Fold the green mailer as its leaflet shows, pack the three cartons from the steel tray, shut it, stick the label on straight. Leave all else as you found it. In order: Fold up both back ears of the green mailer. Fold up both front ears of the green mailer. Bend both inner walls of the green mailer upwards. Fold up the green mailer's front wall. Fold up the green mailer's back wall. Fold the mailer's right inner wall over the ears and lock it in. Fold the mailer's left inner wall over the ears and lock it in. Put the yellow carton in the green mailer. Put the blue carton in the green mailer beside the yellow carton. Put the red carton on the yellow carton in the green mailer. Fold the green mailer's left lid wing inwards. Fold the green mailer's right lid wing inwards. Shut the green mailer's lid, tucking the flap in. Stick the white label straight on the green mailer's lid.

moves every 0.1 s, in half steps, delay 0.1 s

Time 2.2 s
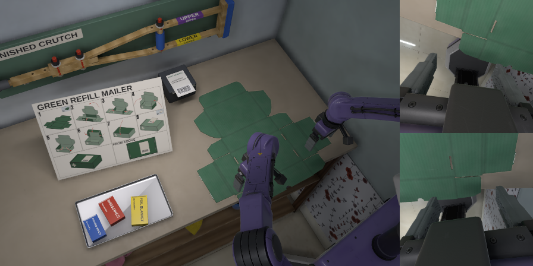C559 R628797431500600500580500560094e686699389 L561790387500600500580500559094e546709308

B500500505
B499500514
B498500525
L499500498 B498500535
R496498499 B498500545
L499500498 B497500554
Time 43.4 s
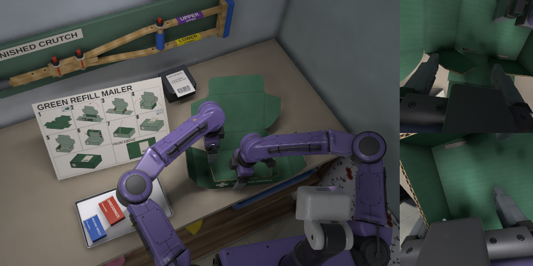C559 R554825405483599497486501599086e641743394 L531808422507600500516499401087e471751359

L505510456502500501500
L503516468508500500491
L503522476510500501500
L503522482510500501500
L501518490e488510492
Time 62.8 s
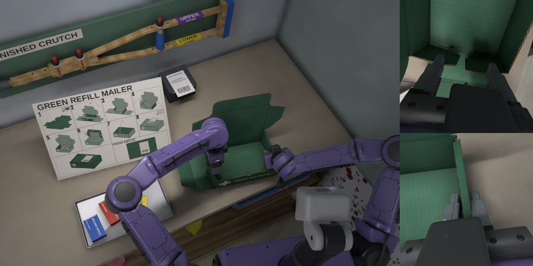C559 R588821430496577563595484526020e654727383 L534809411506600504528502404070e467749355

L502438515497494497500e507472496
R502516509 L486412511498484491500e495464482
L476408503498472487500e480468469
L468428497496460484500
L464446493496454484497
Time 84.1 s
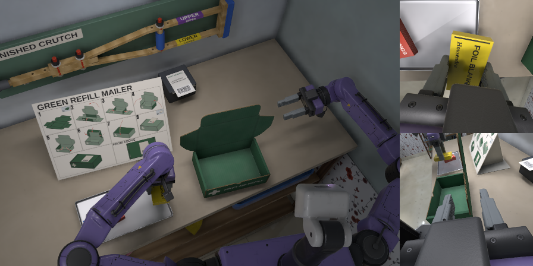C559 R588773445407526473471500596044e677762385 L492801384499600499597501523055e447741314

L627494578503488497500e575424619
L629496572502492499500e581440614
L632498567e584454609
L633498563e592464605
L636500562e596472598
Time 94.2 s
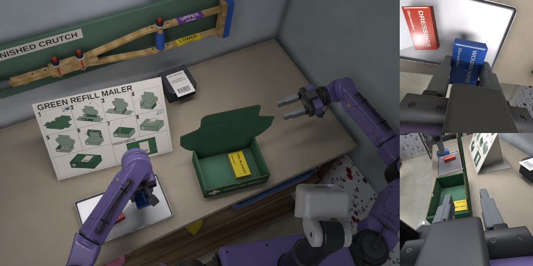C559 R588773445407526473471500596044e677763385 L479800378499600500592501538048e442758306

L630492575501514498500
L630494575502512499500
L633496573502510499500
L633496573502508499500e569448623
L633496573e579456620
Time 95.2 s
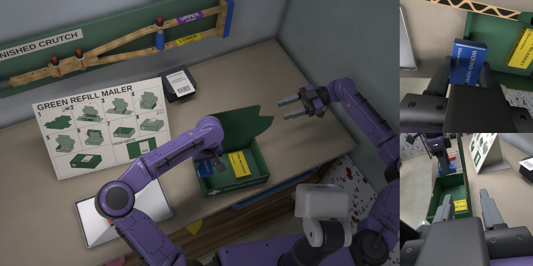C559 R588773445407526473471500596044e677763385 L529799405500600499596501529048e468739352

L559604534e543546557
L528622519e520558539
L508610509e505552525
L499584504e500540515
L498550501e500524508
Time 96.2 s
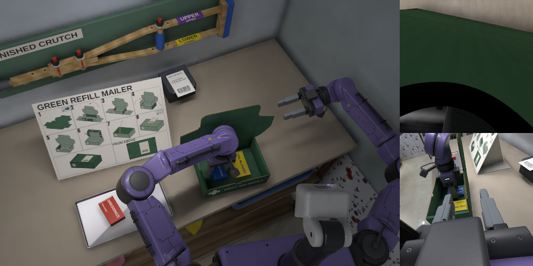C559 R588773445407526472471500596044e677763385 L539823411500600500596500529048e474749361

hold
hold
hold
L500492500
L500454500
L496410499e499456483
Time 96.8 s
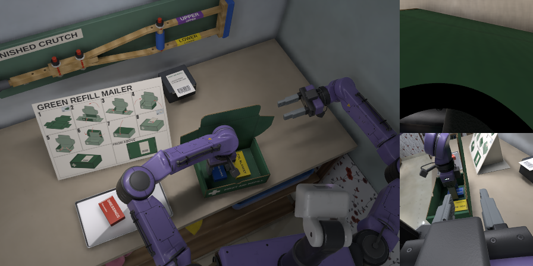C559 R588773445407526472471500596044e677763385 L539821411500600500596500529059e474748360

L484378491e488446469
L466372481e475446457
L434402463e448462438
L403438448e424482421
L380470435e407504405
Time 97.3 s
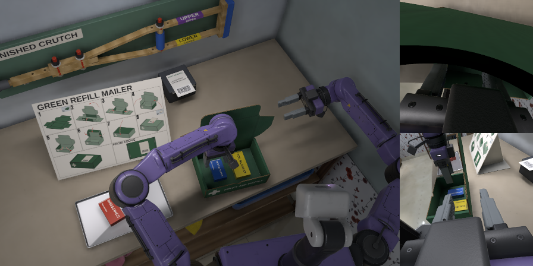C559 R589773445407525472471500596044e677763385 L531801407500600501596500529059e467739351

L369486429e404518394
L365494428498498501500e409530387
L363498428498496501503e417538381
L362502429498490501500e426544378
L362504431499484502500e437552377
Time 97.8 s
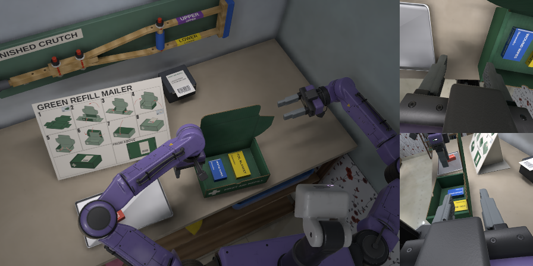C559 R589773445407526472471500596044e677763385 L505799393501600501595499531062e450745330

L361508433499480502500
L361508435499478502505
L359510435498478501500
L359510435498476501500
L359510435498476501500
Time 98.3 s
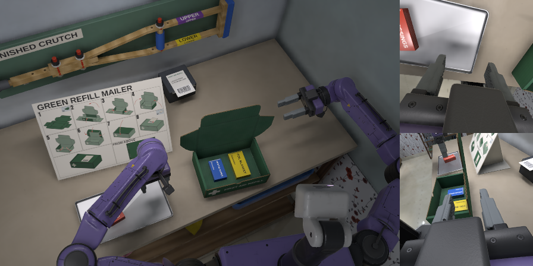C559 R588773445407526472471500596044e677763385 L479800381500600501590499544067e442757306

L361510435498476501504
L361510435498476501500
L366510439498476501500
L401508454
L440506471
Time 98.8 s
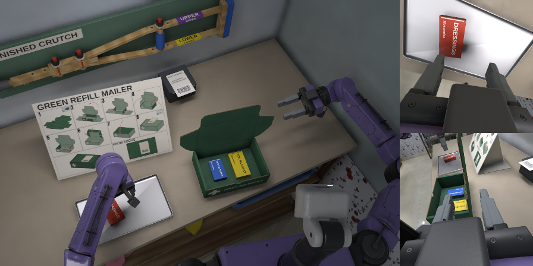C559 R588773445407526472471500596044e677763385 L453801369501600500582499557071e442771289

L475502486499496502500
hold
L498500499
hold
L499508502500500500503
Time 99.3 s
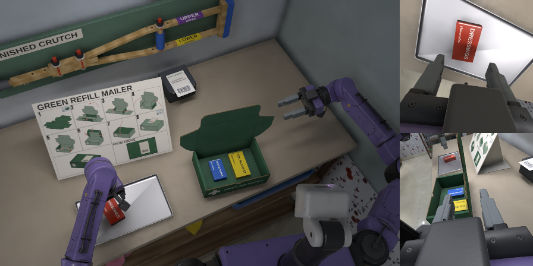C559 R588773445407526472471500596044e677763385 L450801368500600500581500559071e443772288

L496538505
L491572508
L489600509
L489606509
L494594507
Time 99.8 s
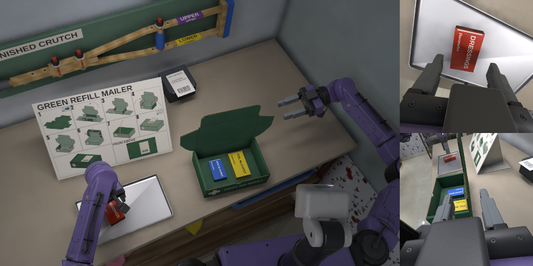C559 R588773445407526472471500596044e677763385 L449814369500600500581500559074e443774287

L497574503500502500503
L500548500
hold
L500510500502500501500
L500502500502500501497
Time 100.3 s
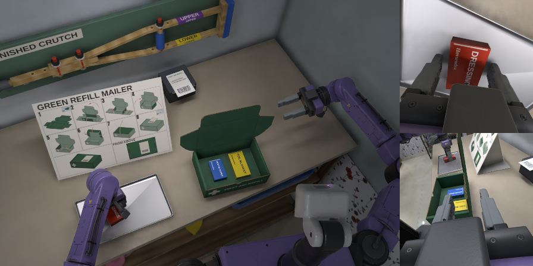C559 R588773445407526472471500596044e677763385 L448824369500600500582500558077e443775286

hold
L500498500500500500497
hold
L500500500500500500497
hold
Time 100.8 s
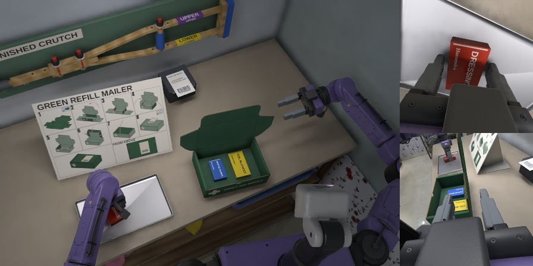C559 R588773445407526472471500596044e677763385 L448824369500600500581500558068e443776286

L500500500500500500497
hold
L500500500500500500497
hold
L500500500500500500497
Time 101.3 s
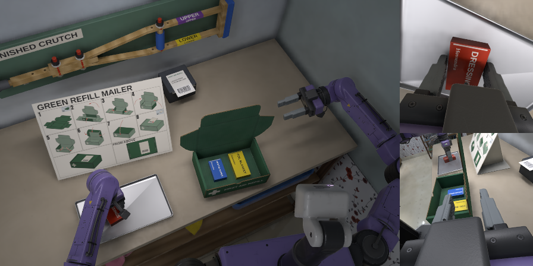C559 R588773445407526472471500596044e677763385 L448824369500600500582500558062e443776286

hold
L500500500500500500497
hold
L500500500500500500497
hold
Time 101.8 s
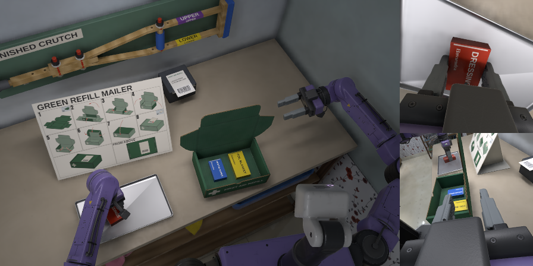C559 R588773445407526472471500596044e677763385 L448824370500600500582500558053e443776286

L500500500500500500497
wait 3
L500454500
L504410501
L520378508500502500500
L543378515500506500500
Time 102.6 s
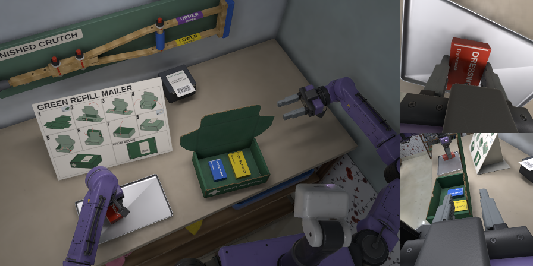C559 R588773445407526472471500596044e677763385 L449814370500600500581500558053e443774287

L577408529500512500500
L604442542500518500500
L625470550498520499500
L636486555498522499500
L640492557500522500500
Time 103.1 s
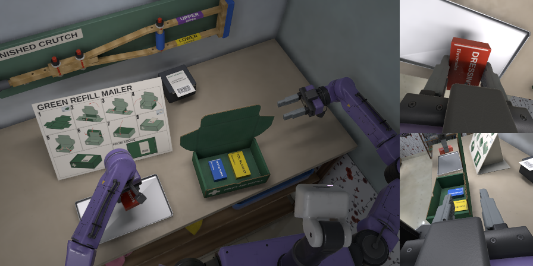C559 R588773445407526472471500596044e677763385 L467802378500600500587500549053e441762299

L640496557500522500500e513430602
L640496555501524498500
L640496555501524498500
L642496557501522498500
L642496557501518498500
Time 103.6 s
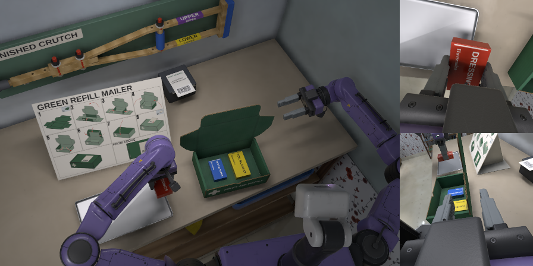C559 R588773445407526472471500596044e677763385 L494801388499600500594501535053e446748320

L641496559501514498500e565448618
L641498559e574458616
L640498561e581466612
L640500561e591472609
L640500563502502499500e599478603
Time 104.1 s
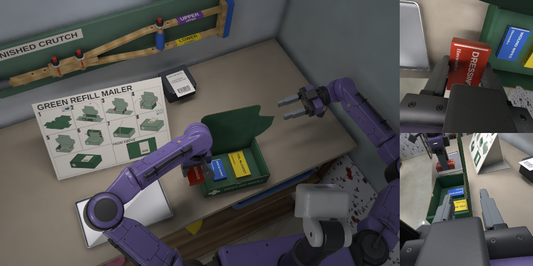C559 R588773445407526472471500596044e677763385 L521800400499600499596501530053e460739343

L640500563e605482594
L640502561e613488588
L638502560e618494579
L635514559e618506573
L623532556e610520564
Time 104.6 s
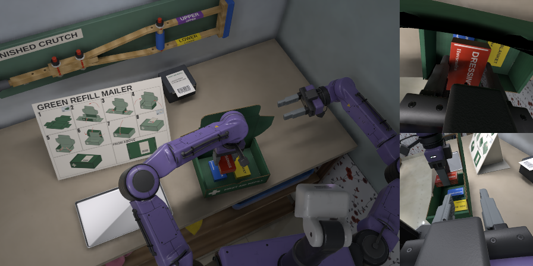C559 R588773445407526473471500596044e677763385 L547801411499600499596501529053e482736360

L590568542e580540553
L553598524
L521600513
L505582506
L499550502
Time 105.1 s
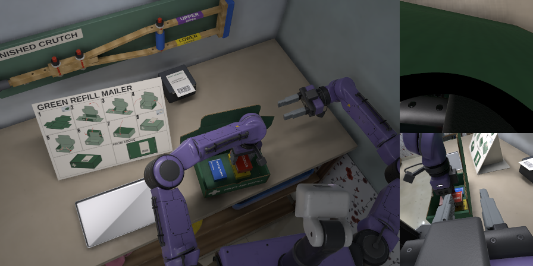C559 R588773445407526472471500596044e677763385 L559816417499600500596501529053e493744368

hold
hold
hold
hold
L500500500500500500512
hold
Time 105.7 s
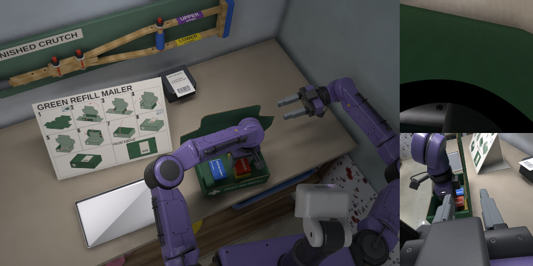C559 R588773445407526472471500596044e677763385 L559819417500600500596500529053e493745369

hold
hold
L500492500
L500456500e496484493
L496414499501500498500e492466485
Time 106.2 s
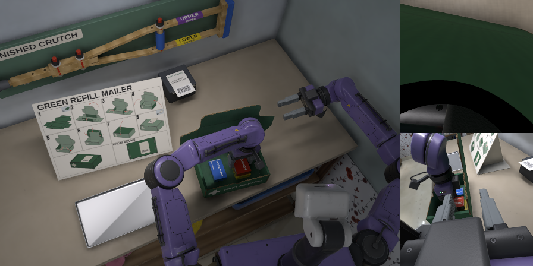C559 R588773445407526472471500596044e677763385 L559818417500600500596500529065e493744368

L477388493502504494497e467456471
L451388483505510491493e437458458
L419416471508518486500e398478442
L392444463510524482495e369504427
L377466459511528478500e355526413
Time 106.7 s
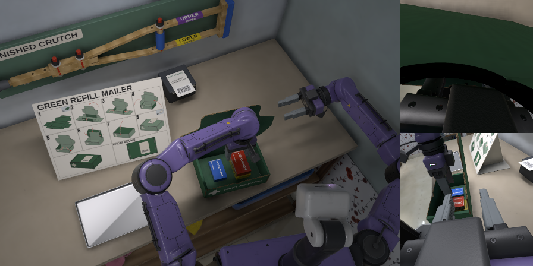C559 R589773445407526472471500596044e677763385 L549799414506600504597493522053e480738360

L370476455511530478496e357540401
L368480454513530477500e366552391
L368482452513530479495
L366482451513530479500
L370482455513532479496
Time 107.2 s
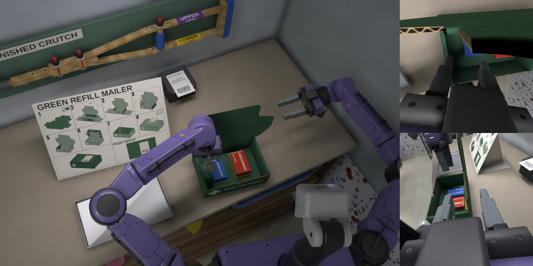C559 R588773445407526472471500596044e677763385 L524794405523597510597477501044e454747339

L382482462515532477500
L401484474520534477496
L424486490525536478500
L444488504529536480497
L460488515531536480500
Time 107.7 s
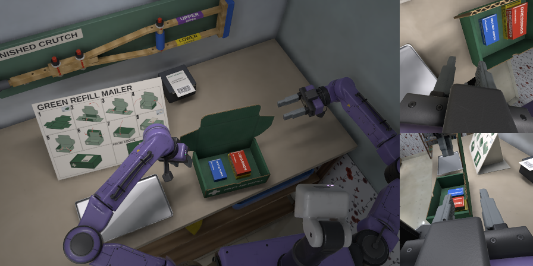C559 R588773445407526472471500596044e677763385 L506791401540590515590464475033e444756320

L471488520533534481497
L476488524533534481500
L480488523533534481500
L482488524533534481500
L484488525533534481495
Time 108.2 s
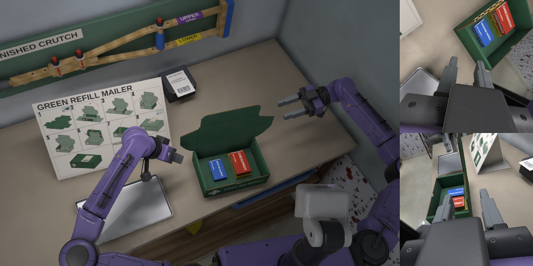C559 R588773445407526472471500596044e677763385 L501789405556580523576462447030e442760314

L484488526535532479500
R494500498 L486488527535532479497
R472500489 L485488529535530479500e499520504
R441500480 L487490529537530480500
R418500473 L488492532537528480500
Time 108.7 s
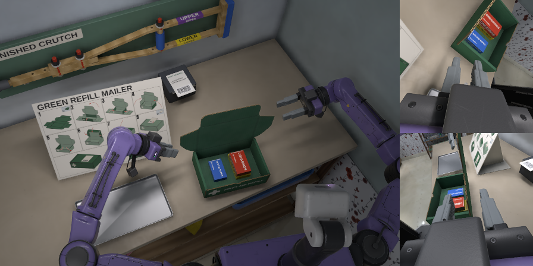C559 R585773444407526473471500596044e677763385 L498786410571565526557467424022e442763315

R407500470 L490494534540526479496
R405498467 L493494538540524477500
R405500467 L496496541540522477500
R405500467 L499496546541520475500
R409500469 L498498548541518475497
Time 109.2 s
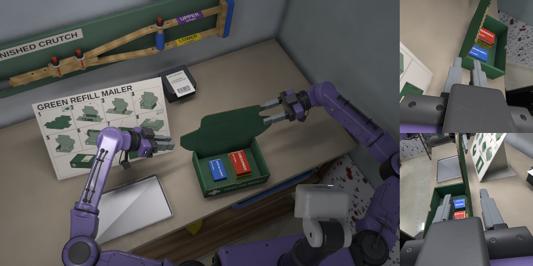C559 R567773438407526472471500596044e672762388 L497785417584546527539482410018e443766319

R434500476 L500500548542516473500
R460500486 L501500546541514475500
L501500532530508482500
hold
hold
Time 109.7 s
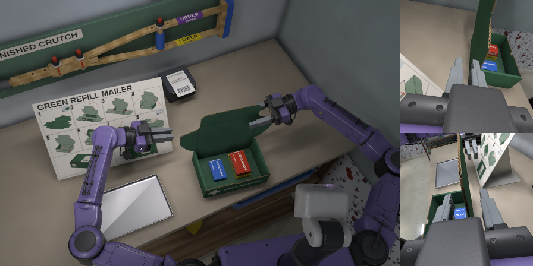C559 R558773435407526472471500596044e669761390 L497785425592527528529499404015e445770326

R501498498500500500460 L499500502502500499500
R500500500500500500460
R502500501500500500460
R502500501500500500489
hold
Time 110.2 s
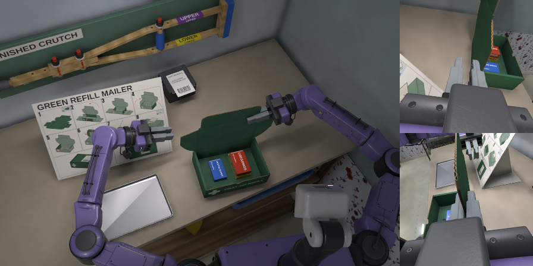C559 R559773435407526472471500596006e669761390 L497785425592526528529500404015e445771326

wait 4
R502500501
hold
hold
L522500504
L539500508
L548500500
L542500485
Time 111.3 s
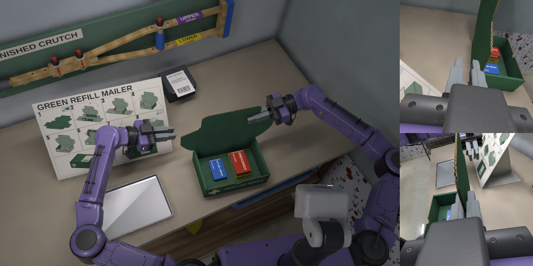C559 R559773435407526472471500596006e669761390 L501785426592526528529500404015e445771327

L532500470
R500500500 L526498462500500500504
L533498466
L547500476500502500540
L560500487
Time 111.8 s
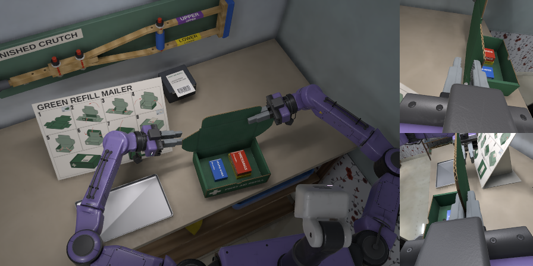C559 R559773434408526471470500595007e668762390 L507785421592526529530500404048e444770322

L568500495500502500518e503506509
L569500506e508508523
L569500514
L566500522
L561500525
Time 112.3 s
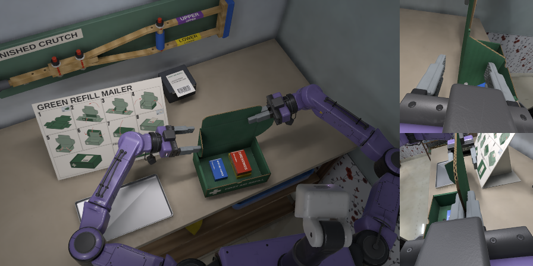C559 R559773435407526472471500596006e669761390 L520785421593526527528500404066e445771326

L545500518
hold
L511500503
L504500501500498500477
hold
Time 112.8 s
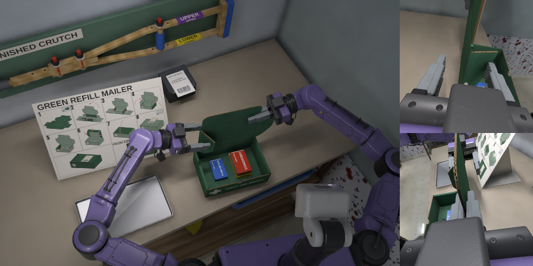C559 R559773435408526472471500596006e669761390 L525785424593526528529500404066e446771329

hold
hold
L499498502500500500486
hold
L499500504500500500485
